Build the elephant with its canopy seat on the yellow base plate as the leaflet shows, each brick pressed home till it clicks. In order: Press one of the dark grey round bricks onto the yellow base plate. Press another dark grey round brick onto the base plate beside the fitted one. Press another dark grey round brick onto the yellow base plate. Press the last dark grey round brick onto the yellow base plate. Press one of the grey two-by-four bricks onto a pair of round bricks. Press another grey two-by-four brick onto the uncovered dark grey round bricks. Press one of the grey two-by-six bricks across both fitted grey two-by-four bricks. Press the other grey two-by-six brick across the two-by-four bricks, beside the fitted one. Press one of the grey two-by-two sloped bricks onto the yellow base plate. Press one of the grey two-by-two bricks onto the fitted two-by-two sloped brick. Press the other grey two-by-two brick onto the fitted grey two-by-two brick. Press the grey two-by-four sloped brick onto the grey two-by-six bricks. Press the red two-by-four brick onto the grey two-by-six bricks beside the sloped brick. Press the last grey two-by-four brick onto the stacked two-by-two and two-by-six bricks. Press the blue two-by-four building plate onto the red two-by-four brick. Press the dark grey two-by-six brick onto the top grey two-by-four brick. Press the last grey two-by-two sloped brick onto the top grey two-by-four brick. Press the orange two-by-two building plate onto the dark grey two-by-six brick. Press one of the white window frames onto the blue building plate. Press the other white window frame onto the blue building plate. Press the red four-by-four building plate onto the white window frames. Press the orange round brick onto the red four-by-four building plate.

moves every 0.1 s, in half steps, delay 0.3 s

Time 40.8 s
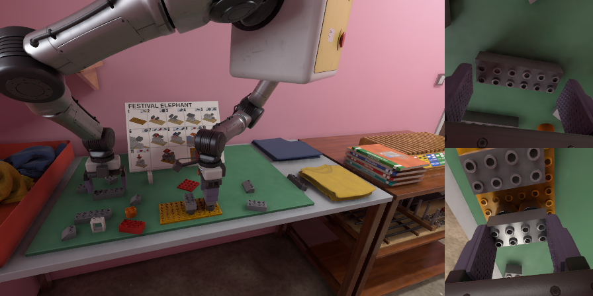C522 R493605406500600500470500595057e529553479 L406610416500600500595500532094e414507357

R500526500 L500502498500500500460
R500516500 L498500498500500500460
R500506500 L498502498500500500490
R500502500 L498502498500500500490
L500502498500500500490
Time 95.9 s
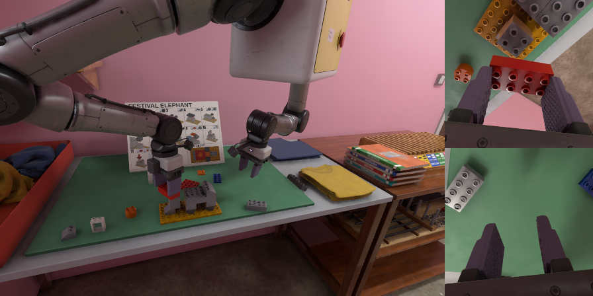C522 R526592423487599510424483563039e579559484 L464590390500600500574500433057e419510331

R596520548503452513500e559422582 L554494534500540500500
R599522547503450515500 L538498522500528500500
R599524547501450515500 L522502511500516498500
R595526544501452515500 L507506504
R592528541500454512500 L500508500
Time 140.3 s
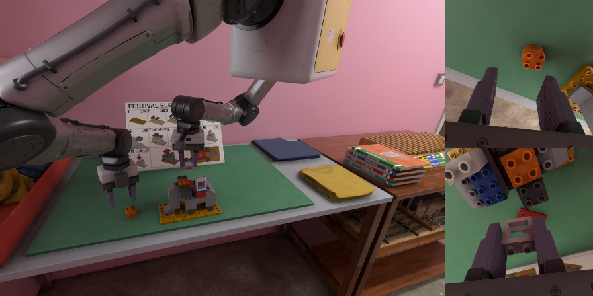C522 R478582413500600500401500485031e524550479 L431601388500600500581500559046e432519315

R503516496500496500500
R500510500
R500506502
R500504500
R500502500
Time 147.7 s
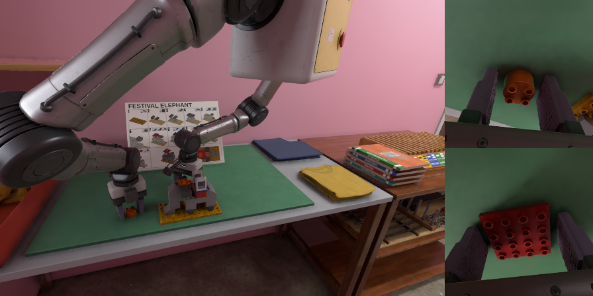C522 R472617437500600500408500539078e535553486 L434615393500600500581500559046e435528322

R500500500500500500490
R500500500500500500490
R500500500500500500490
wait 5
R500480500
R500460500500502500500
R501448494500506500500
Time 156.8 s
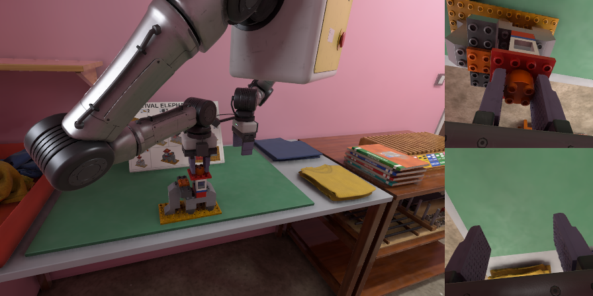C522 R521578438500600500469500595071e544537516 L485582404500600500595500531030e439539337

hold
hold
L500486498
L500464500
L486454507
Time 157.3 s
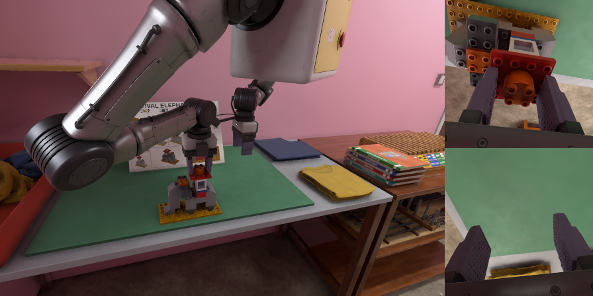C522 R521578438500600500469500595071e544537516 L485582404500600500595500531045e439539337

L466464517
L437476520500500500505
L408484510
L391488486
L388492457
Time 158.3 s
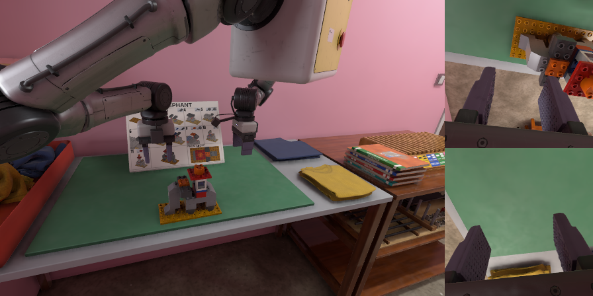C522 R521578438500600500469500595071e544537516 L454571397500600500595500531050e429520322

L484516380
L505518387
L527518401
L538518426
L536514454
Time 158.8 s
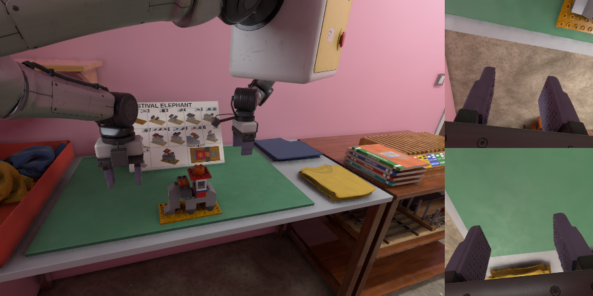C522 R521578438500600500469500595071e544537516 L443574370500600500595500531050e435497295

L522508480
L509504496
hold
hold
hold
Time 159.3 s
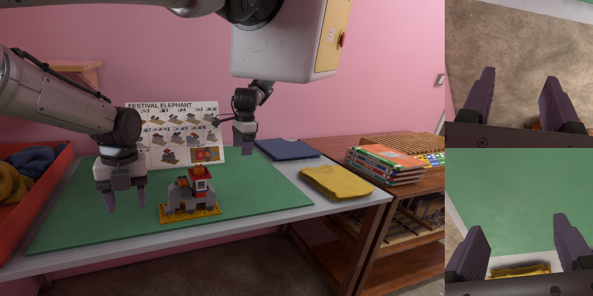C522 R521578438500600500469500595071e544537516 L451578353500600500595500531050e442487285

L500500500
hold
hold
hold
hold
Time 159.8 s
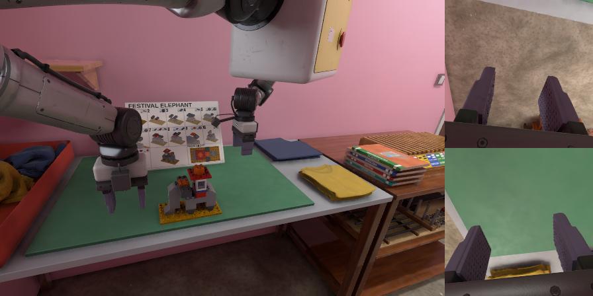C522 R521578438500600500469500595071e544537516 L451578353500600500595500531050e442487285

hold
hold
hold
hold
hold
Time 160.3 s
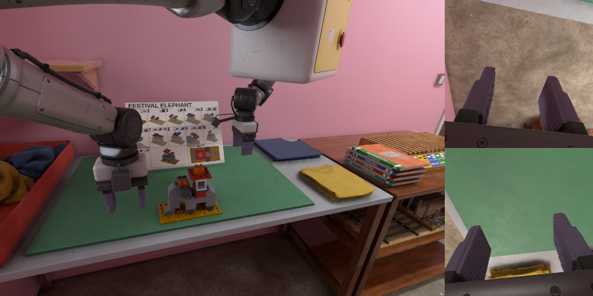C522 R521578438500600500469500595071e544537516 L451578353500600500595500531050e442487285

done
